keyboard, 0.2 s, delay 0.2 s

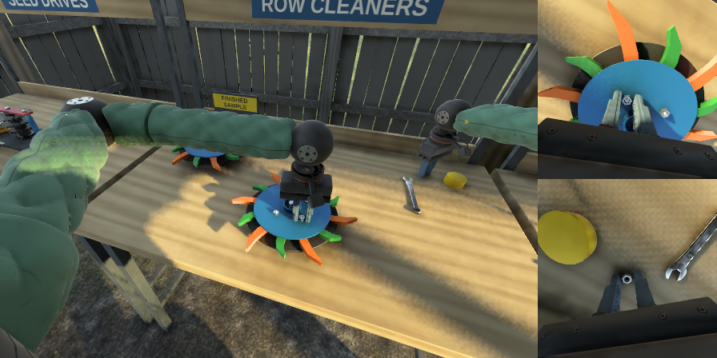R 529 508 659, 0 100 0, -89 0 -45, 21. L 81 453 414, 0 100 0, -99 0 15, 19. Base. Camera 521, 0 63 78, 100 0 0

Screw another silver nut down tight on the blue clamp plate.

L> q24
